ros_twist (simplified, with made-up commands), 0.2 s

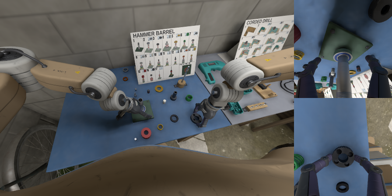R 255 -300 15, -1 0 -100, -99 14 1, 52, tips 0 -34 146, 0 34 146. L 334 -2 39, 29 -37 -88, 80 60 1, 119, tips 0 68 147, 0 -67 147. Base. Head -6 57. Camera 89 -9 528, 53 -5 -85, -10 -99 0

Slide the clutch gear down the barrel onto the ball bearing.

right_twist: {linear: {x: 0.000, y: 0.000, z: 0.000}, angular: {x: 0.00, y: 0.00, z: 0.00}}
right_gripper: {position: 0.038}
right_thumb: {thumb_x: 0.000, thumb_y: 0.000, thumb_z: 0.000}
right_index: {index_x: 0.000, index_y: 0.000, index_z: 0.000}
left_twist: {linear: {x: 0.012, y: -0.018, z: 0.035}, angular: {x: 0.00, y: 0.00, z: 0.00}}
left_gripper: {position: 0.105}
left_thumb: {thumb_x: 0.000, thumb_y: -0.011, thumb_z: -0.001}
left_index: {index_x: 0.000, index_y: 0.023, index_z: 0.000}
cmd_vel: {linear: {x: 0.000, y: 0.000}, angular: {z: 0.00}}
head: {pan: 0.00, tilt: 0.00}
